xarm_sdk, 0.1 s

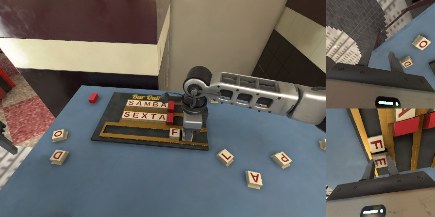R 425 -85 41, 0 0 -100, 100 -10 0, 33. L 329 465 66, 0 0 -100, 51 -86 0, 48. Base. Head 0 46. Camera 121 0 471, 70 0 -72, 0 -100 0
right.set_servo_cartesian([424.6, -84.7, 41.1, 180.0, 0.2, 84.5])
right.set_gripper_position(253)
left.set_servo_cartesian([329.5, 465.5, 65.8, -180.0, 0.3, 30.9])
left.set_gripper_position(369)
base.move(0.0, 0.0, 0.0)
head.move(0.0, 45.9)

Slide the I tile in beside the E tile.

right.set_servo_cartesian([425.7, -84.6, 40.1, 180.0, 0.2, 84.0])
right.set_gripper_position(168)
left.set_servo_cartesian([329.6, 465.5, 65.8, -179.9, 0.3, 30.9])
